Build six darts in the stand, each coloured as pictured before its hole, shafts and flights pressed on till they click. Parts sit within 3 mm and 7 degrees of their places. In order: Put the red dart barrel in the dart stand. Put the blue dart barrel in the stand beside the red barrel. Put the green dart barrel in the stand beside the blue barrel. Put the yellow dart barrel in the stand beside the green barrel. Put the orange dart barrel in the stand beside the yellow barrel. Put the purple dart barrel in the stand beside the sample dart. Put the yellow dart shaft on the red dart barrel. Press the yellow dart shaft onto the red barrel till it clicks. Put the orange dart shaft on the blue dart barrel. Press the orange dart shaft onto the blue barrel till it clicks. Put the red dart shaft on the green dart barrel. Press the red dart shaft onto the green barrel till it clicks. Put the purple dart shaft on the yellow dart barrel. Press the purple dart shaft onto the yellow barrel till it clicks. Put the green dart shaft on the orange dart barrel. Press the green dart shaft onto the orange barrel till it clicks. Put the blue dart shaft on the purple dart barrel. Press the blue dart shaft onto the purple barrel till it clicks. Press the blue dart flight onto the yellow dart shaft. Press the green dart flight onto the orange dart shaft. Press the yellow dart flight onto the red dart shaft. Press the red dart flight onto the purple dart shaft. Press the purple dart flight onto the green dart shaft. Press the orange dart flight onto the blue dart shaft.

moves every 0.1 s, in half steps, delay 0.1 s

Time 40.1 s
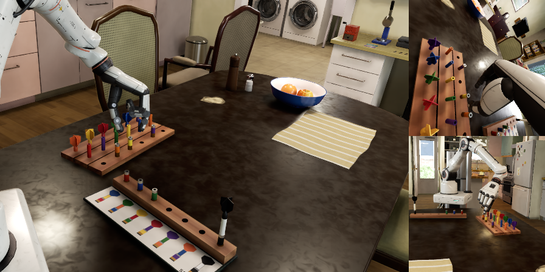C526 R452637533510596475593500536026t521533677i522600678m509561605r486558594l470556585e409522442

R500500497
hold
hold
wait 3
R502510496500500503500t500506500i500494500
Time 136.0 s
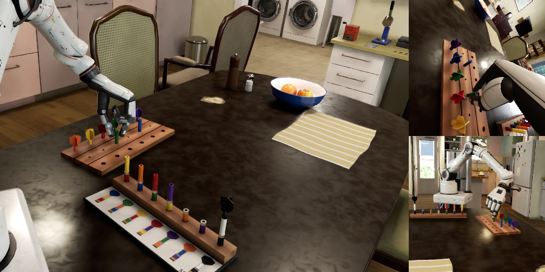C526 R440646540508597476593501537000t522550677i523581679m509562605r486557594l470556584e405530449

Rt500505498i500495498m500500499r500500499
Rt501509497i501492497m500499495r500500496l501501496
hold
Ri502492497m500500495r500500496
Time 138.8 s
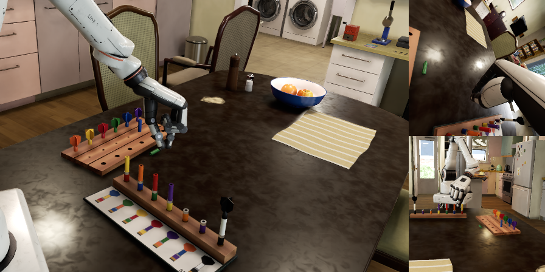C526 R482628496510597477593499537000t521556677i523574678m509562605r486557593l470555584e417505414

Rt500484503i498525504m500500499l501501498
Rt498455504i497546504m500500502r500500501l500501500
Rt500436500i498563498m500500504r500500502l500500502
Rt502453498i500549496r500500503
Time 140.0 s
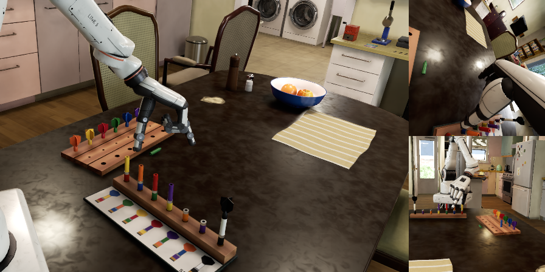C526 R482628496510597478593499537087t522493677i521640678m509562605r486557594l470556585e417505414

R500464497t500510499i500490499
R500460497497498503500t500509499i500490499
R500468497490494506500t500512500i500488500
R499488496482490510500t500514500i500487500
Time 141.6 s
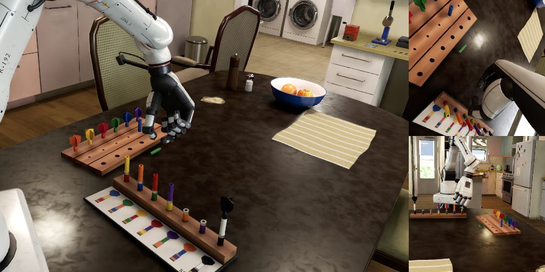C526 R477629497491579440553555565016t524539655i525591656m509562605r486557594l470556585e428515428

R490510516500472524500t501504499i500499500r500500501
R493508517503472524500t501505499i500498499m500500499r500500499l500500499
R495508518504472523500t501503500i500501500m500500501r500500501l500500501
R494508521507472523500
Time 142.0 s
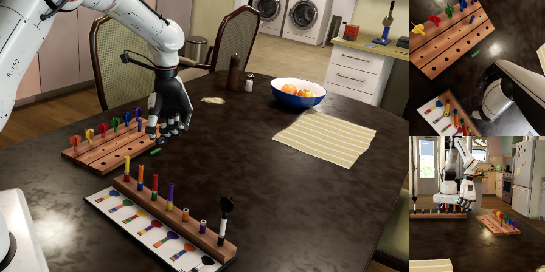C526 R475632501491577436527563572015t524540655i525590656m509561604r486557594l470556584e432520432

R494508521507472523500r500500501l500500501
R494508521508472522500
R496508522511472519500
R497506524514472519500
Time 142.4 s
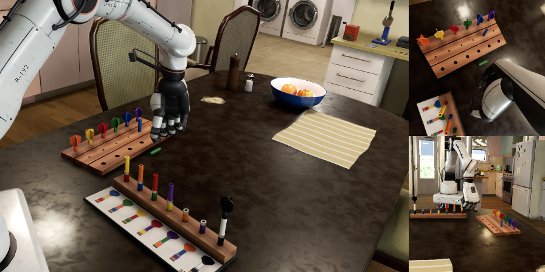C526 R474634506492578438499562578013t525542655i525591656m509561605r486557594l470556585e437525436

R498506525514472519500
R498504525516474518500
R498504525519474518500
R501504526520474517500
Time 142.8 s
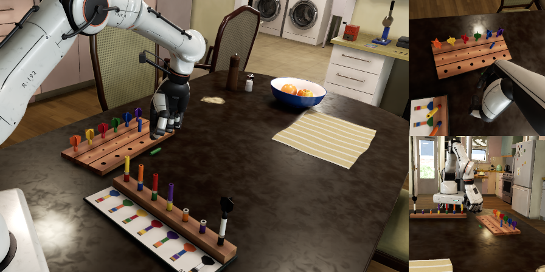C526 R473636513493583445474552581013t525542655i525591656m509561605r486557594l470556585e441530439

R501504528520474514500
R501504528522474513500
R501502528522474513500
R504500529525476513500
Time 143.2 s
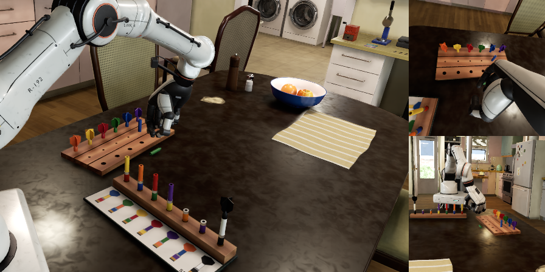C526 R474638520494590457451535580013t525542655i525591656m509561605r486557594l470556585e444536442

R504500529526476512500
R504500529528476510500
R504500531526478509500
R505498530528480508500
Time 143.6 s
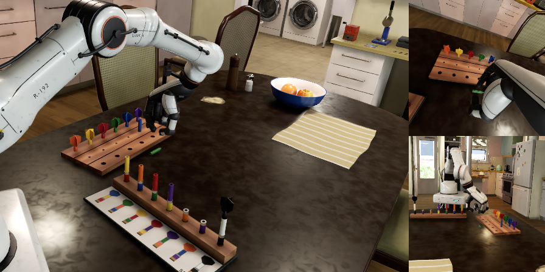C526 R474639528493596474434515573013t525542655i525591656m509561605r486557594l470556585e448541443

R505496530529478506500
R505494530529478506500
R506494532529480506500
R505506524527484506500
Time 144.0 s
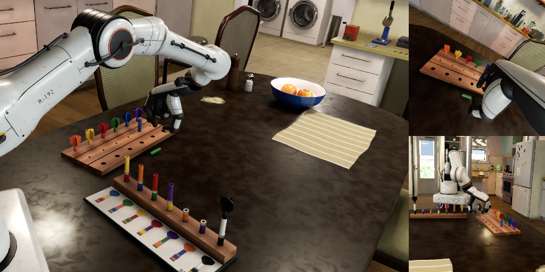C526 R476638537491599493422497562013t525542655i525591656m509561605r486557594l470556585e452547445

R505520517520490504500
R502534509511496501500
R498540501
R499530498
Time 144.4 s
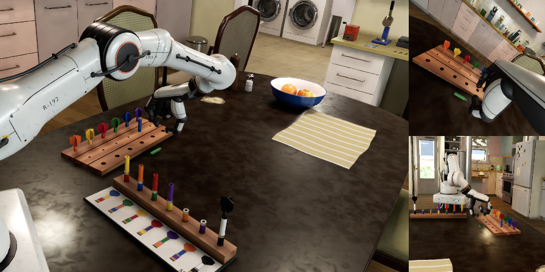C526 R477642542488599507417486554013t525542655i525591656m509561605r486557594l470556585e454553446

R500516497500500500500
R500506497
hold
hold
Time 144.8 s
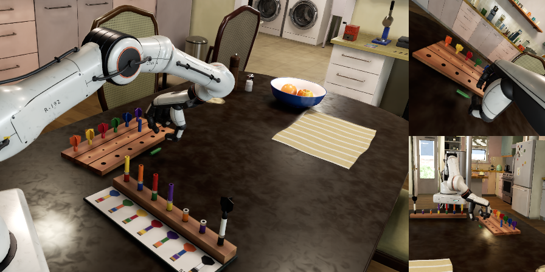C526 R477648542488599507417486554013t525542655i525591656m509561605r486557594l470556585e455555447

hold
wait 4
R495504491
R489510481
R482520470
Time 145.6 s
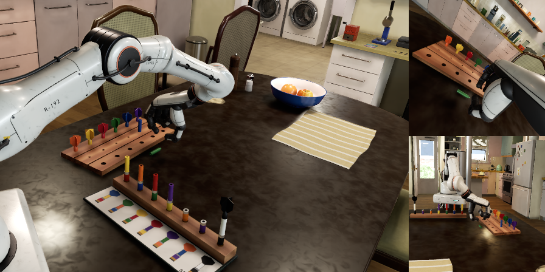C526 R476648542488599507417486554013t525542655i525591656m509561605r486557594l470556585e455554446

R478528463500498500500
R482530470
R492526485
R498518494
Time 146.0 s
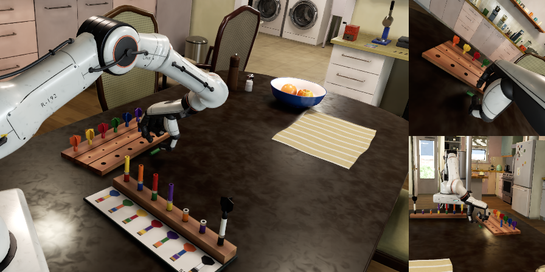C526 R472655535488599507417486553013t525542655i525591656m509561605r486557594l470556585e454549444

R497508497
R499500498
hold
R500498497
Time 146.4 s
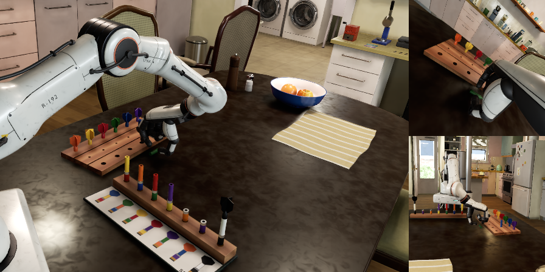C526 R472657535488599507417486553013t525542655i525591656m509561605r486557594l470556585e454550445

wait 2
R500502497
R500504497
R500506497
R499506498
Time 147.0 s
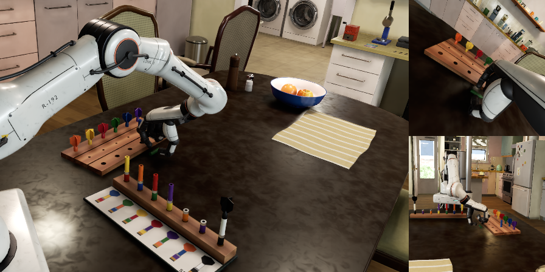C526 R472658535488599507417486553013t525542655i525591656m509561605r486557594l470556585e454551445

R499508498
R499506498
R500502497
R500498497
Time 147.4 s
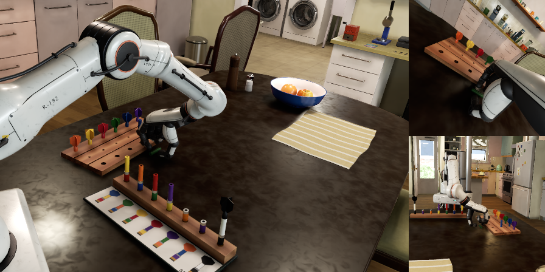C526 R472660535488599507417486553013t525542655i525591656m509561605r486557594l470556585e454552445

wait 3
Ri499500501
hold
hold
R500498497
R505498496
R506500495
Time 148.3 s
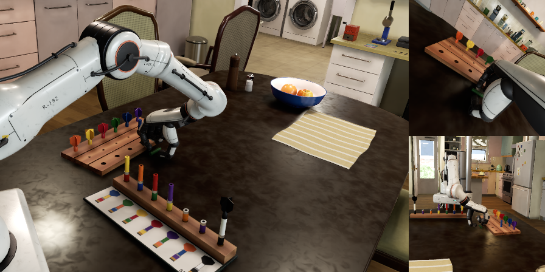C526 R472660535488599507417486553013t525542655i524591657m509561605r486557594l470556585e454552445

R508500493499500498500i500500499
R506498492498500494500
R508496493496500493500
R508498493495500491500
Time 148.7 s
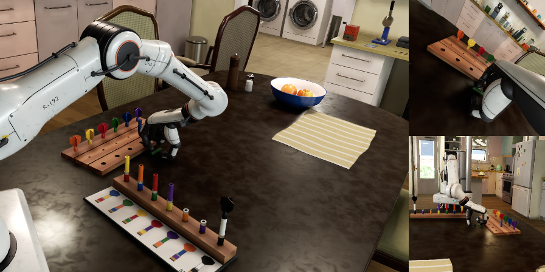C526 R474660534491599506416489553013t525542655i524591656m509561605r486557594l470556585e455551445

R508500493494500490500
R505498493494500490500
R503498495494500490500
R502496496
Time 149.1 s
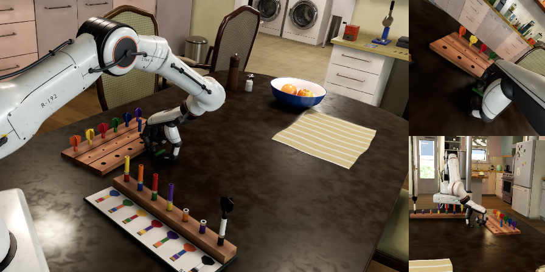C526 R476660533498600501416498554013t525542655i525591656m509561605r486557594l470556585e453550445

hold
hold
hold
hold
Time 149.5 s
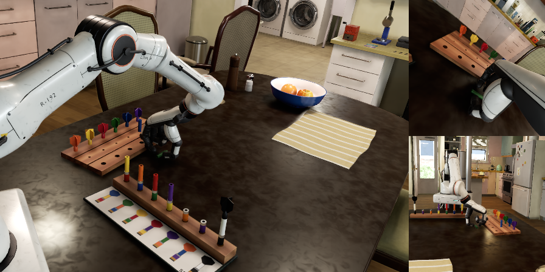C526 R476660532499600500416500554013t525542655i525591656m509561605r486557594l470556585e452549445

hold
hold
R500500497
R500504497
R500506497
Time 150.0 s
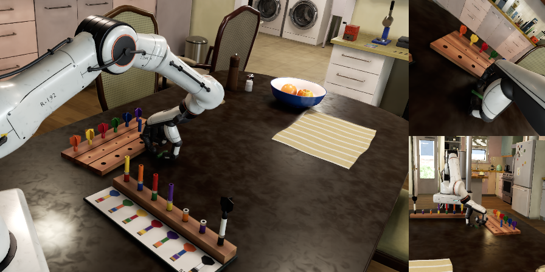C526 R476661532499600500416500554013t525542655i525591656m509561605r486557594l470556585e453549445

R499506498
R499496498
hold
hold
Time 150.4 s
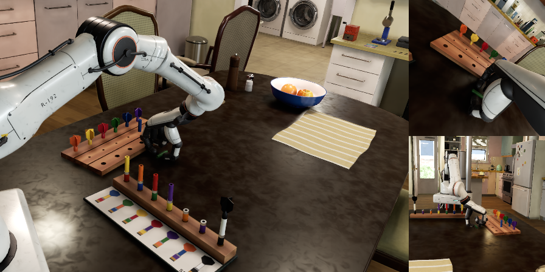C526 R476661532499600500416499554013t525542655i525591656m509561605r486557594l470556585e453549445

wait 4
R499502498
R499508498
R500498497
Ri500501501
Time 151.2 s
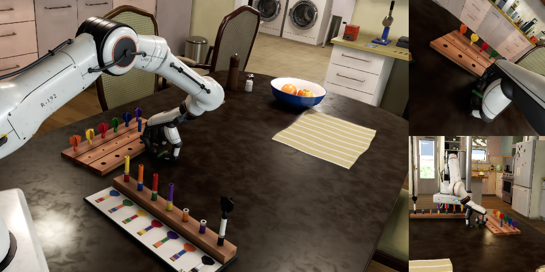C526 R477661533499600500416499554013t525542655i525590656m509561605r486557594l470556585e453550445

hold
hold
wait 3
R497500497
R497504497
